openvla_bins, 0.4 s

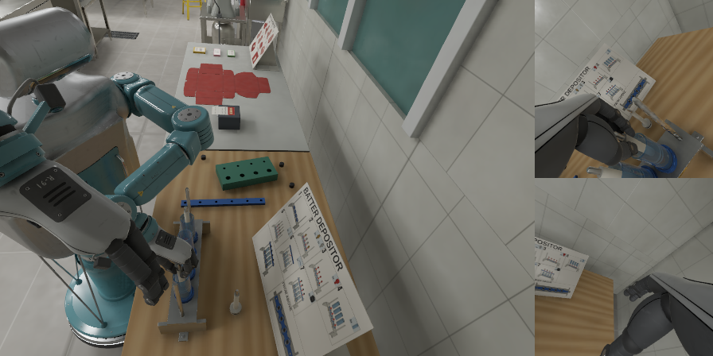R -174 98 327, -11 72 69, 91 35 -23, 96, tips 15 -12 123, 21 106 124, 4 106 125. L -211 222 691, -7 70 71, -100 -10 -1, 6, tips 15 -35 124, 24 -57 125, 7 -56 126. Base. Camera 856, 11 -72 -69

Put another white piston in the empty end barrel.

128 128 128 128 128 128 255 128 128 128 128 128 128 128 128 128 128 130 130 129 127 129 22 128 135 130 129 124 129 128 124 130 128 128 128
